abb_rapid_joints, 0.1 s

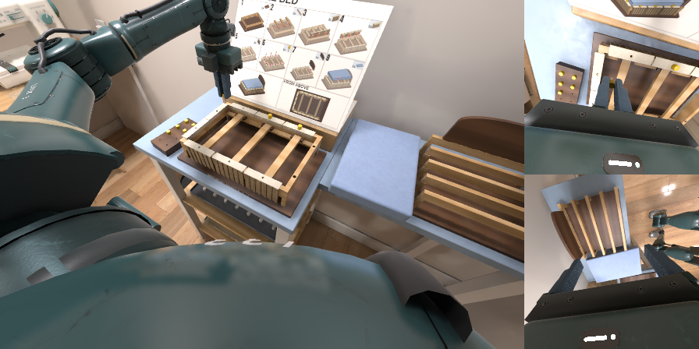R joints 134 25 -131 58 132 -97 -70, 548 -258 350, 0 -1 -100, -100 0 0, 110. L joints 82 59 -72 77 84 -101 17, 511 421 144, -1 -1 -100, 1 -100 1, 10. Torso joints 363. Base. Head 31 52. Camera 94 39 464, 53 32 -78, 52 -85 0
T_ROB_R: MoveAbsJ [134.0,25.1,-131.1,57.7,131.8,-97.1,-69.6], vmax, fine, tool0;
T_ROB_R: g_MoveTo 110.0;
T_ROB_L: MoveAbsJ [82.4,59.4,-71.9,76.8,84.0,-100.6,16.7], vmax, fine, tool0;
T_ROB_L: g_MoveTo 10.3;
Set_torso [362.8];
Set_base [0.0,0.0,0.0];
Set_head [31.4,51.6];

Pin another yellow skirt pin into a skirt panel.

T_ROB_L: MoveAbsJ [82.6,51.9,-72.3,69.7,81.8,-99.8,16.8], vmax, fine, tool0;
T_ROB_L: g_MoveTo 0.3;
Set_base [0.1,-0.1,0.0];
